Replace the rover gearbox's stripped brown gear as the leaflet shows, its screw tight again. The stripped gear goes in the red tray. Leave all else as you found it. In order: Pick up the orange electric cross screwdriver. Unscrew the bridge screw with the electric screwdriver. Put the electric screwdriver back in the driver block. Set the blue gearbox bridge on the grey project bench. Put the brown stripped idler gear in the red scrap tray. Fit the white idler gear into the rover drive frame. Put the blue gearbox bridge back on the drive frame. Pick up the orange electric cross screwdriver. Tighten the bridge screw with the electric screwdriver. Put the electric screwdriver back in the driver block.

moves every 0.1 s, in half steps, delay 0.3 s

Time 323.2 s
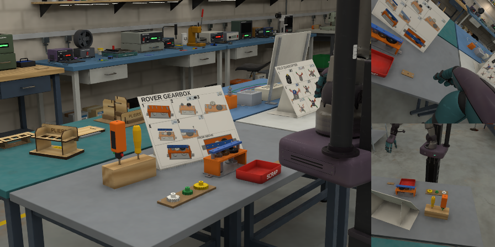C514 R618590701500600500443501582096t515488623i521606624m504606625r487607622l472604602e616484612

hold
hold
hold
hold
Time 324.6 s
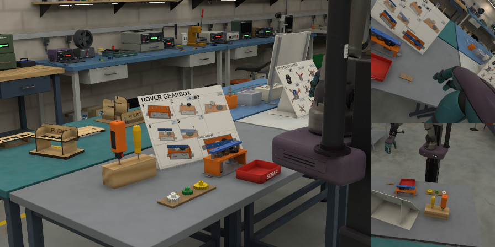C514 R619589700500600500443500583096t515488623i523605624m505606625r488569617l474581609e614484614

Rl500501491
R496500499t500504501i500494501m500495500r500500495l501500496
R476498496t500512501i500487501m500488500r500500498
R448498493t500508501i500493501m500488500
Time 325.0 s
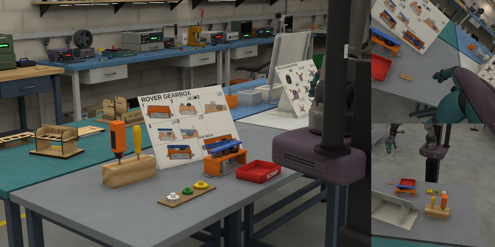C514 R619589700500600500444500583096t515488623i523606624m506606625r490540569l478539564e614484614

R413496489500498500500t500506500i501496500m500495500
R385496484t500503500m500499500
R365496481500496500500t500515501i500492500m500494500r500500498l500500498
R355496480t500504500i500499500m500498500r500500499l500500499
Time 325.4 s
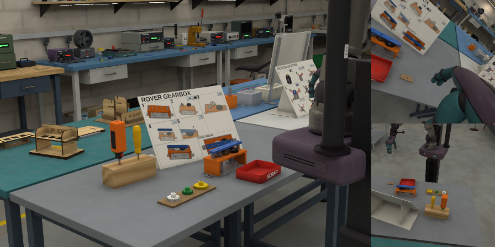C514 R614589700500600500443500582083t515497624i523596626m506595625r490540566l479539560e612483612

R350496480500496500500t500514500i499494500m500492499r500500498l500501498
R348496480t500494500i500502500m500501500r500500501l500500501
R350496480500496500500l500500501
R348494480t500492499
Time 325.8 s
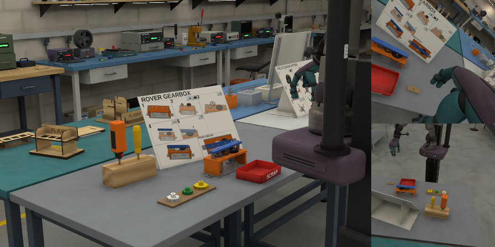C514 R591589697500600500442500581068t515508625i524590626m506590625r490540565l479539559e605482608

R348494480502496501500
R348494480
R348494480501496503500
R348494480
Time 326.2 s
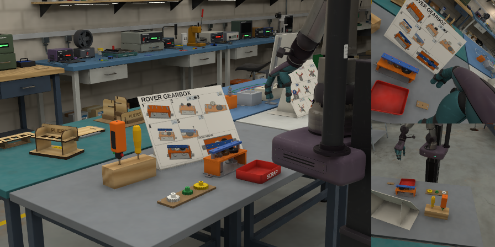C514 R571588695501600499441501581075t515502625i524592626m506592625r490540566l479539560e602482607

R348494480499496502500
R348494482
R346494481
R346494479502498501500
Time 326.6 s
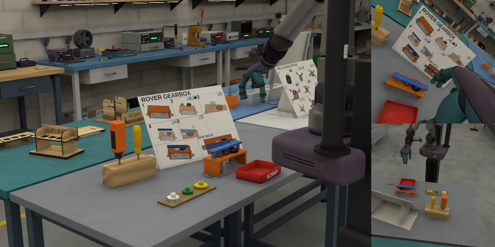C514 R548588692501600500439501579075t515502624i524592626m506592625r490540566l479539560e599482611

R346494479502496501500
R349496478
R351494479
R350494480501498503500
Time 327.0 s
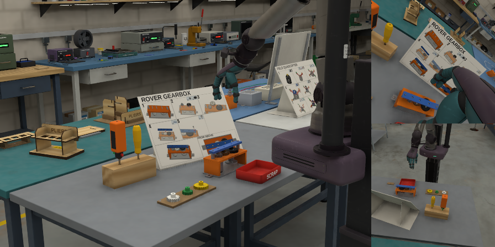C514 R524587690501600500438501578075t515502624i524592626m506592625r490540566l479539560e589484617

R350494480501496503500
R350494480
R351494479500496500500
R351494479500496500500
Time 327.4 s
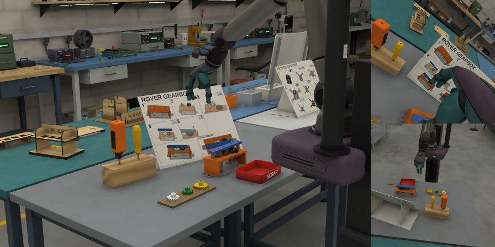C514 R500586687500600500437500577075t515502624i524592626m506592625r490540566l479539560e577487621

R351494479
R351494479
R352496481501496503500
R352494481
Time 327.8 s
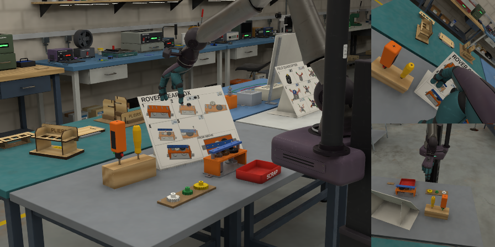C514 R474585684501600500435501576075t515502624i524592626m506592625r490540566l479539560e562493625

R360496482e408578521
R370496483499498502500
R400510485
R429522491499498502500
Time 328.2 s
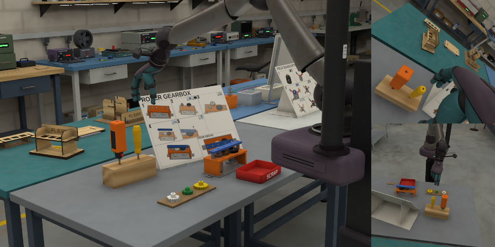C514 R453585682500600500434500575075t515502624i524592626m506592625r490540566l479539560e548503628

R460524493
hold
hold
R503500499502500501500
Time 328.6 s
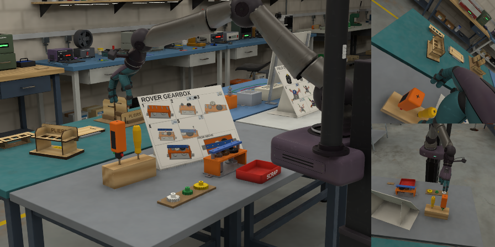C514 R437587680500600499433501574075t515502624i524592626m506592625r490540566l479539560e538513630

hold
hold
R501518509t500506500i500497500m500495500
R499538516500498500500
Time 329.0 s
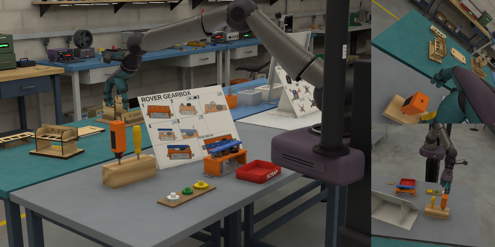C514 R436588679500600500433500574075t515502624i524592626m506592625r490540566l479539560e537514630

R496566524i500496500m500495500
R496580524i500496500
R498584518t500502500i500501500m500499500
R502578511t500507500i500499500m500497500r500500499l500500499
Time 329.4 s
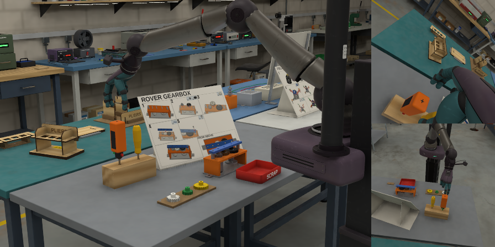C514 R435592681500600500432500574067t515507624i524590626m506587625r490540566l479539560e536517631

R503566503t499500500i500498500m501500500r500500501l501500500
R504552499t500498500r500500501
R503532499m500501500
hold
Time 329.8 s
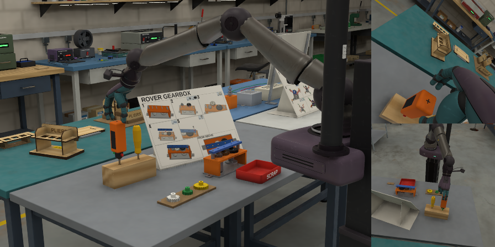C514 R435604684500600500432500573060t515511624i524588626m506585625r490540565l478539559e532522633

hold
hold
hold
hold
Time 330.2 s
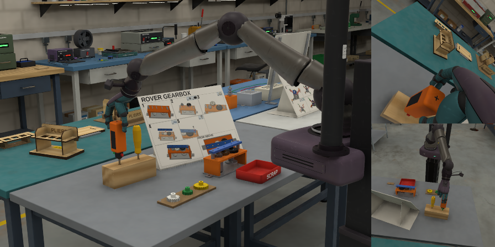C514 R435610684500600500432500573063t515508624i524586626m506586625r490540567l479539560e531524633

hold
R507496498
hold
hold
R504496499
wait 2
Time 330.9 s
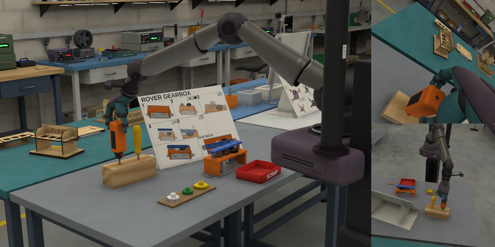C514 R435610683500600500432500573063t515508624i524586626m506586625r490540567l479539560e532524633

R503502499t500513500i500489500m500488500
R503506499
Rt500512500i500489500m500488500
Rt500510500i500487500m500487500
Rt500497500i500487500m500499500
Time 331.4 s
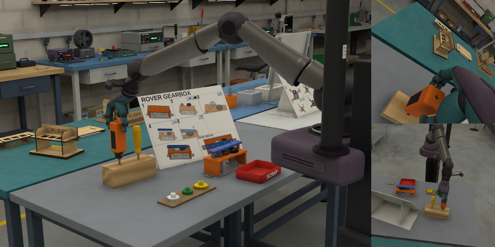C514 R435610683500600500432500573042t515519624i524576626m506575625r490540567l479539560e531524633

R503500499t500507498i500497498m500497498r500500499
Rt502527493i498492497m500491496r500500497l500500498
R503496499t505543485i498486494m499483493l500500497
R503478499t505543484i498481494m499480492r500500497
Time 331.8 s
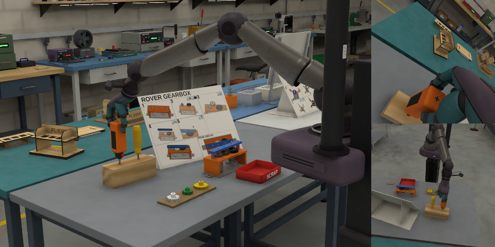C514 R435611683500600500432500573038t515517624i524570626m506571625r490540566l479539560e531524633

R503456499t505543483i498478493m499478491r500500497l501500497
R502422501r500500497
R506394500r500500497l501501498
R516372501r500500497l500500498
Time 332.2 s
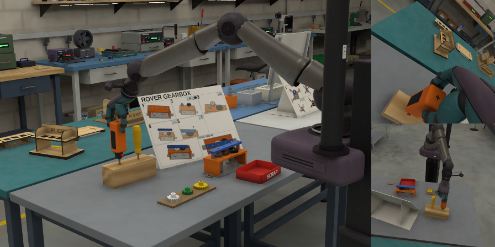C514 R435609683500600500432500573036t515521624i524571625m506571625r490540562l479539556e532523633

R534362501
R567374502r500501497l500500498
R601394501500498500500
R626412503
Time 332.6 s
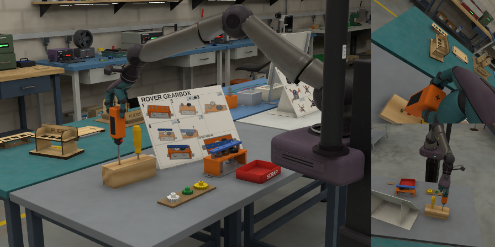C514 R436592684500600500432500573036t515521624i525571625m507571625r491540559l479539554e536516632

R638424509r499501499l500501499
R644436518
R646450529
R646466542r500502499l500501499
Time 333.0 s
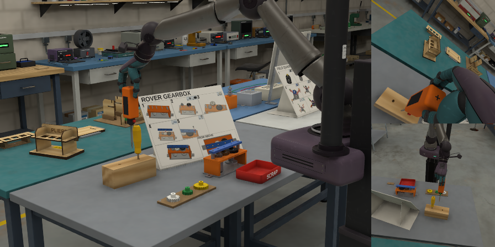C514 R452577684500600500432500573035t515521624i525571625m507571625r490541557l479540552e551502629

R644480554
R643492564
R640502571e581478515
R640506573
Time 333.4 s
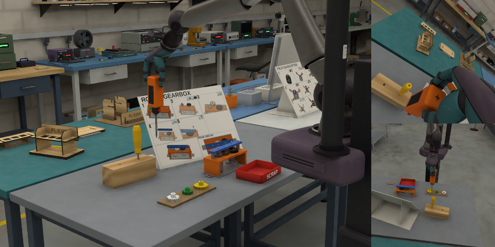C514 R474571690500600500432500573035t515520624i525571625m507571625r490543556l478541551e567492627

R639508575t506543482i496478493
R639506575
R639508575
R639508575
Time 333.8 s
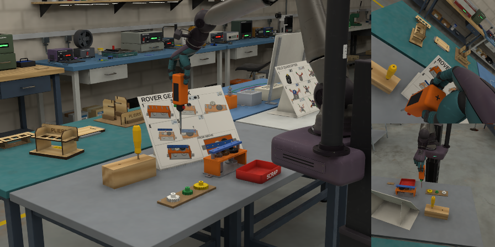C514 R495572701500600500431500573035t515521624i524571625m507571625r490543556l478541551e580489629

R637508575
R637508575
R635510574
R628510569
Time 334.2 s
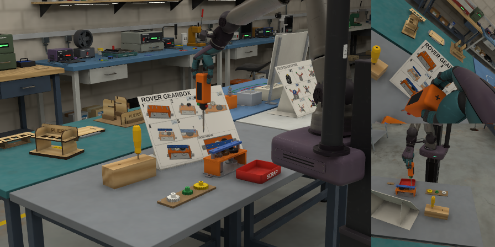C514 R516574712500600500432500573035t516521624i523571625m506571625r490543556l478541551e589488631

R616510563
R588518547
R557528530
R531524515
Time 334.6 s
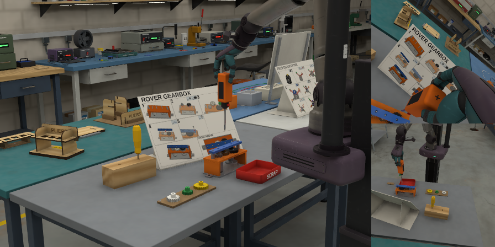C514 R538576725500600500432500573035t516521624i523571625m506571625r490543556l478541551e598489635

Rt503542483
hold
hold
hold
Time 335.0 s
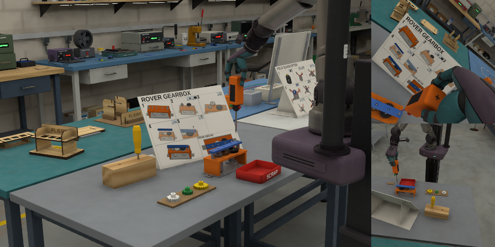C514 R543580728500600500431500573035t516521624i523571625m506571625r490543556l478541551e602491639

R501498498
hold
R499498497
R499498497
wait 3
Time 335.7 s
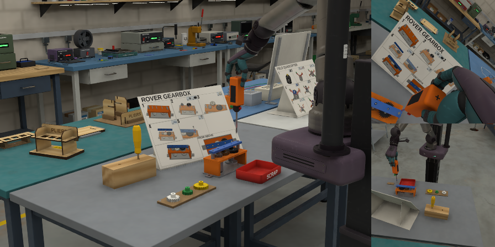C514 R543580728500600500432500573035t516521624i523571625m506571625r490543556l478541551e601491639

R508512501498500499500
R512526502
R512534502
R508532501498500499500
R504526499
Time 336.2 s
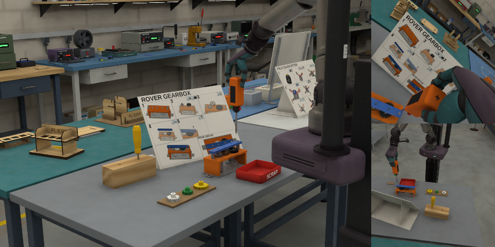C514 R544583728500600499432501573035t516521624i523571625m506571625r490543556l478541551e602492640

R503522497t502542483i499478494
R501520498
R501520498
R501520498
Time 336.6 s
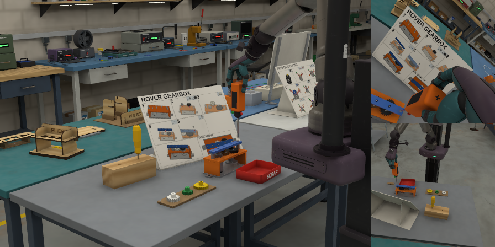C514 R544587728501600499432502573035t515521624i523571625m506571625r490543556l478541551e602493642

R503522497
hold
hold
Rt506542483i496478493
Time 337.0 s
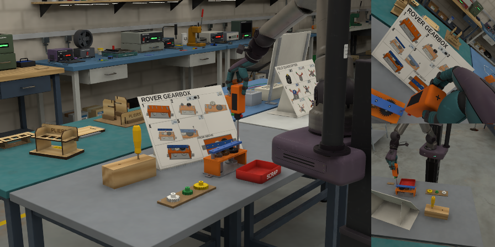C514 R544588729500600500432501573035t514521624i525570625m507571625r490543556l478541551e602494643

hold
hold
hold
R502520494
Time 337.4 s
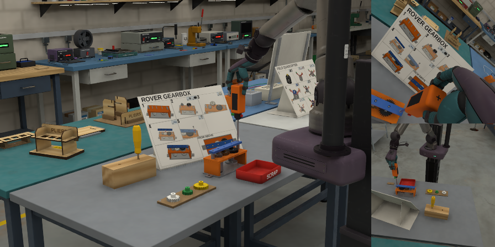C514 R544588729500600500432500573035t513520624i523570625m506571625r490543556l478541551e602494643

hold
hold
hold
hold
